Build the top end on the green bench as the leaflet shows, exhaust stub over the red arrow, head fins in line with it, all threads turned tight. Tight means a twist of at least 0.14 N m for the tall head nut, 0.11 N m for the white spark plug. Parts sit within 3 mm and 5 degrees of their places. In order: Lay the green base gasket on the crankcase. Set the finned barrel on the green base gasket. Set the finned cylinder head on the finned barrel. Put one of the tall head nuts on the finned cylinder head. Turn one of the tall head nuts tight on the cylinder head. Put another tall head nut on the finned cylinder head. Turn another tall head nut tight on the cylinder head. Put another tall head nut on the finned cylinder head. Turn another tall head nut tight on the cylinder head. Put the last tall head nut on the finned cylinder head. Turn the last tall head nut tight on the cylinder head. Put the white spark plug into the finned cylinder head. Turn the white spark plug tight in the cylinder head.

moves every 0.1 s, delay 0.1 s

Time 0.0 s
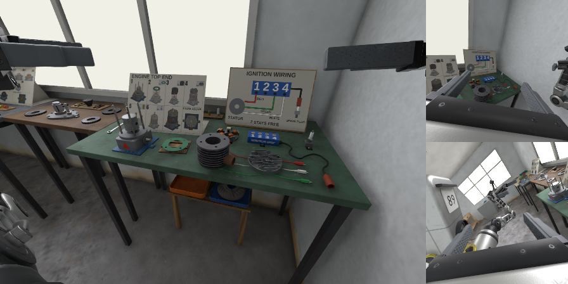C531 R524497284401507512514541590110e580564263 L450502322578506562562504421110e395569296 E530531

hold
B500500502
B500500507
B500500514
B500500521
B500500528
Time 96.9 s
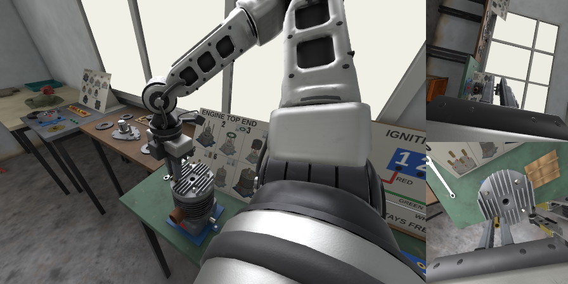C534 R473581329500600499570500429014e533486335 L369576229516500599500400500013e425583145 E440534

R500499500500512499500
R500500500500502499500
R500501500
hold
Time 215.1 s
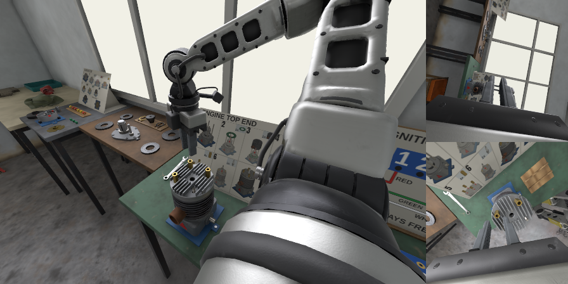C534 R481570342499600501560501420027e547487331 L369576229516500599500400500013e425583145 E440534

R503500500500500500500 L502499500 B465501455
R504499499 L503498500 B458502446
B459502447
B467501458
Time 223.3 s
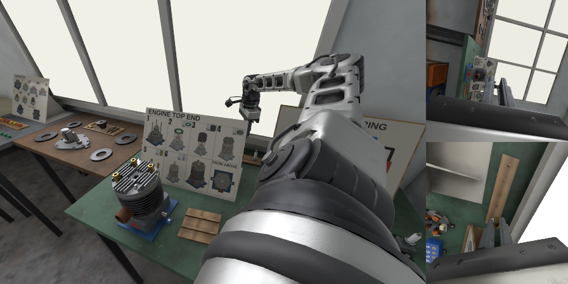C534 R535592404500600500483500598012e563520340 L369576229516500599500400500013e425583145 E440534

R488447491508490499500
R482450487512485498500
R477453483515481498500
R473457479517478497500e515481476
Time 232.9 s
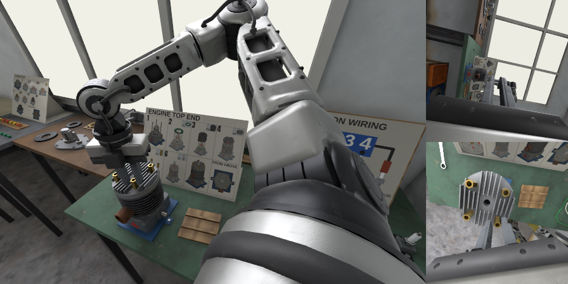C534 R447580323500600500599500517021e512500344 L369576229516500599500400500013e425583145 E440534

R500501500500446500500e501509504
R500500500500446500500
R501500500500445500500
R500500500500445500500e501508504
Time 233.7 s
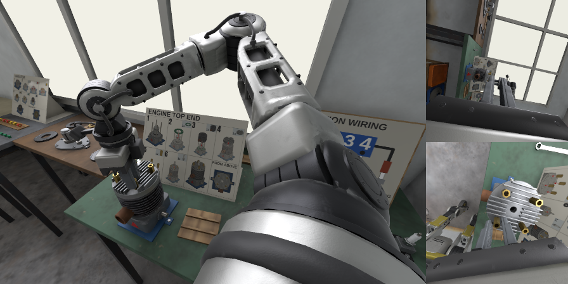C534 R447581323500600501479499598021e512505346 L369576229516500599500400500013e425583145 E440534

R499500501500446500500e500498499
R500500500500445500500
R500500499500445500500
R501500500500445500500e500498499
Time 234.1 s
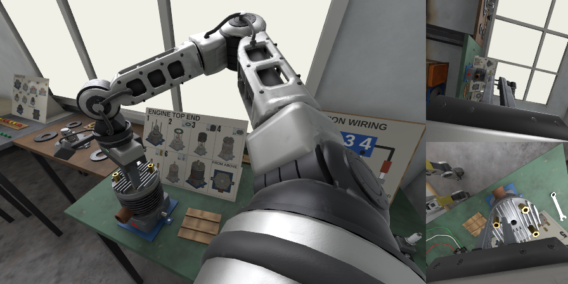C534 R447580323500600500415500553021e512505346 L369576229516500599500400500013e425583145 E440534

R500500500500445500500
R499500500501445500500
R500501500501446500500
R500500500500446500500e500498499
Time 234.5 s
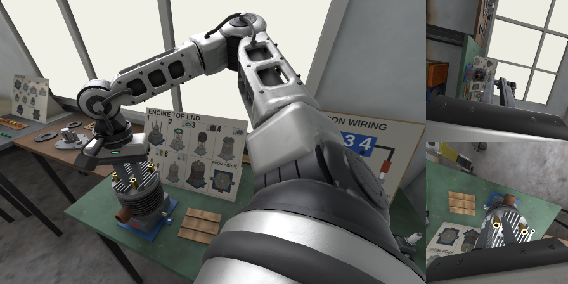C534 R447580323500600500403500475021e512505347 L369576229516500599500400500013e425583145 E440534

R500500500500445499500
R500499500500449500500
R500500500500468500500
R500500500500488500500
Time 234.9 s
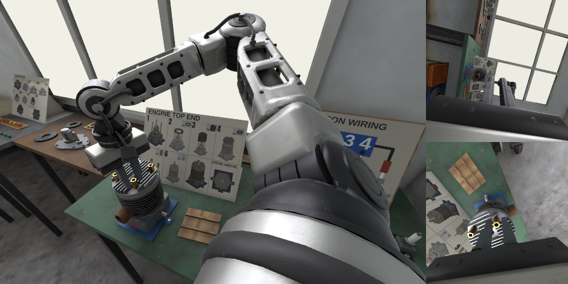C534 R447580323500600500449500414021e513505347 L369576229516500599500400500013e425583145 E440534

R500500500
R500500500500500500487
hold
hold
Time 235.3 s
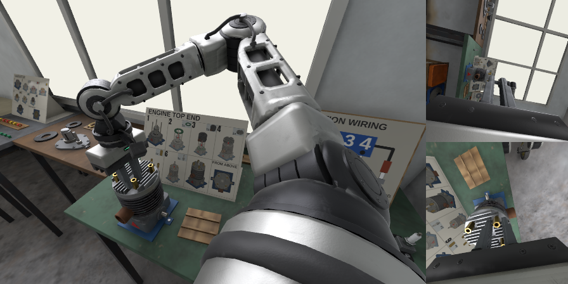C534 R447580323500600500458500409014e513506347 L369576229516500599500400500013e425583145 E440534

hold
R500500500500504500500
R500500500500522500495
R500500500500542500504e499496498
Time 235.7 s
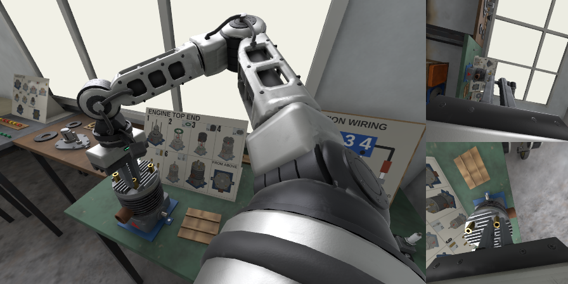C534 R447580323500600500456500410012e513506347 L369576229516500599500400500013e425583145 E440534

R500500500500553500500
R500500500500555500500
R500500500500554500500
R499500499500554500500e498494497
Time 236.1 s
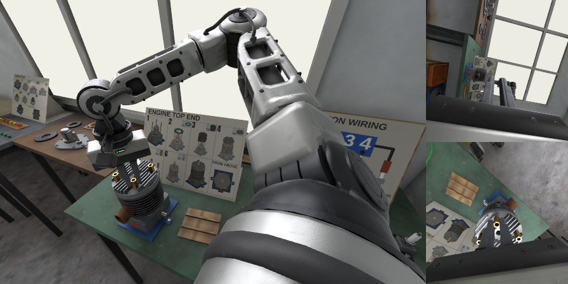C534 R447580323500600500409500459012e512503345 L369576229516500599500400500013e425583145 E440534

R499500499500555500500
R499500499499555500500
R499500499500555501500
R499500499500555501500
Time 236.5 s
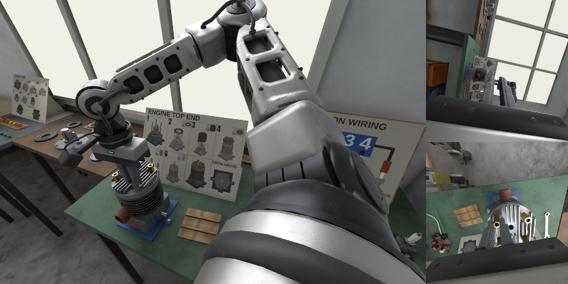C534 R447580323500600500407500537012e511499343 L369576229516500599500400500013e425583145 E440534

R499500500500555501500e498492494
R499500500500554500500e500500500
R498500500500554501500
R498500500500555501500e500500500
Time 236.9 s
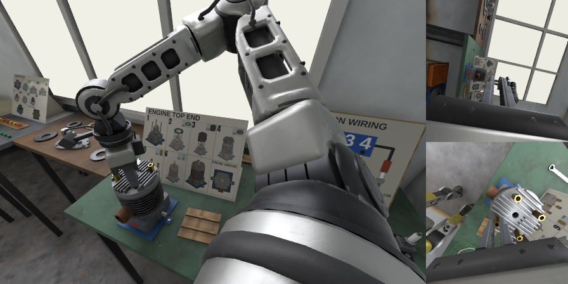C534 R447580323501600500463500593012e511496342 L369576229516500599500400500013e425583145 E440534

R498500500500555501500e500502501
R498500500500555501500e500500500
R498500500500555501500e500501501
R498500500500555501500
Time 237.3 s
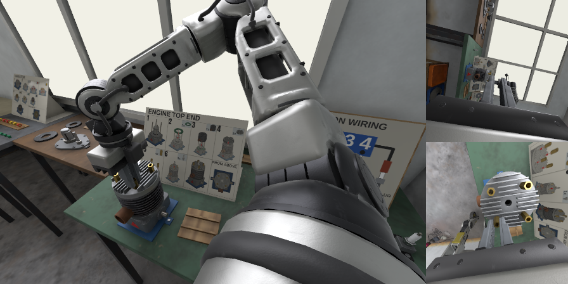C534 R447580323500600500541500591012e510496341 L369576229516500599500400500013e425583145 E440534

R498500501500555501500e501501501
R499500501500554501500
R499500501500554501500e501501501
R499500501500555500500e500502501
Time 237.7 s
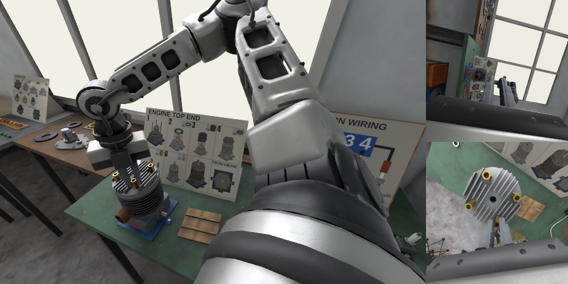C534 R447581323500600500594500534012e510496341 L369576229516500599500400500013e425583145 E440534

R499500501500555500500e499500500
R499500501500555500500e500500500
R499500501500555500500
R499500501500551500510e498494495
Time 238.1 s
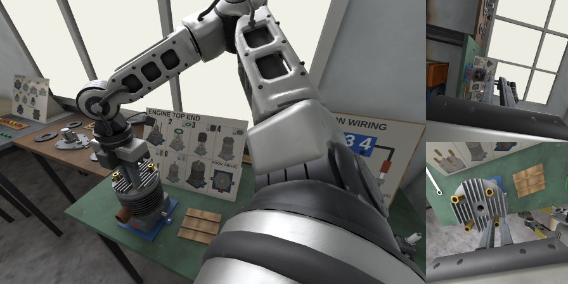C534 R447581323500600500590500455012e510496342 L369576229516500599500400500013e425583145 E440534

R499500501500532500509
R500500501500512500500
R501500500500502500500
hold
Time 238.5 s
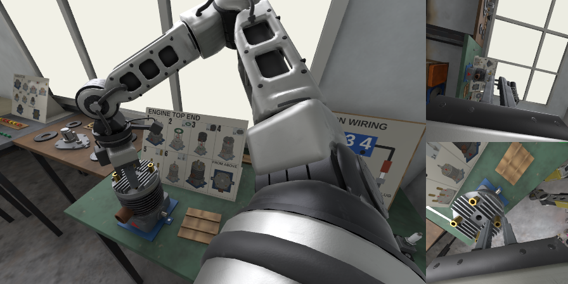C534 R447580323500600500558500418021e510494340 L369576229516500599500400500013e425583145 E440534

hold
hold
R500501500500478500500
R500500500500455500500
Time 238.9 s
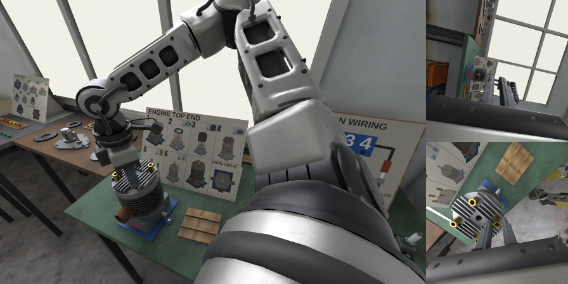C534 R447580323500600500560500420021e510494340 L369576229516500599500400500013e425583145 E440534

R500500500500446500500e503512508
R500500500501446500500
R500500500501445500500
R500500500500445500500e502512507
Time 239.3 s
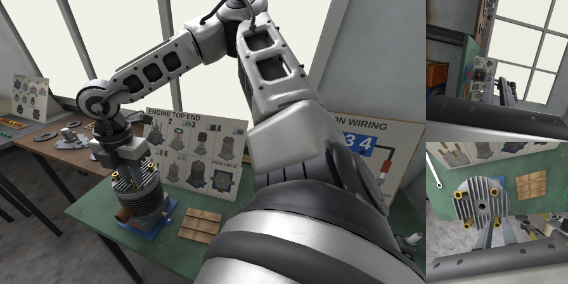C534 R447580323500600500599500486021e511498343 L369576229516500599500400500013e425583145 E440534

R500500500500445500500
R500501501500445500500
R500500500500445500500
R500500500500446500500e502509504
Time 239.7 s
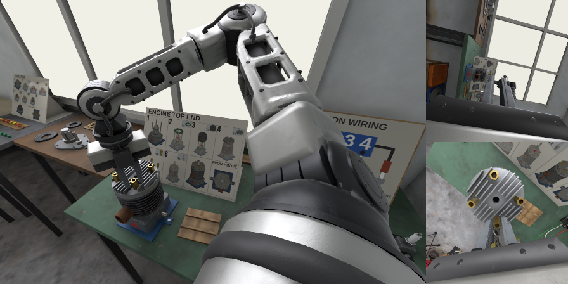C534 R447581323500600500578500562021e512502345 L369576229516500599500400500013e425583145 E440534

R500500500500446500500
R500500500500445500500
R500500500500445500500
R500500500500445500500e500500500
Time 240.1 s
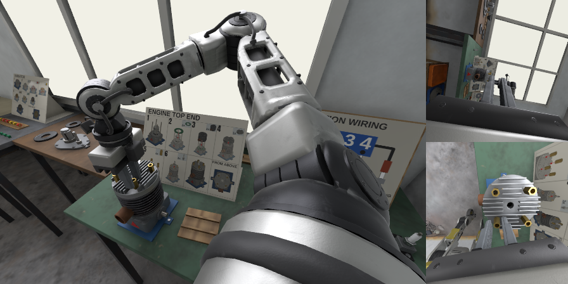C534 R447580323500600500509500600021e512505346 L369576229516500599500400500013e425583145 E440534

R500500500500445500500
R500500500500445500500
R500501500500446500500e500498500
R500500500500446501500
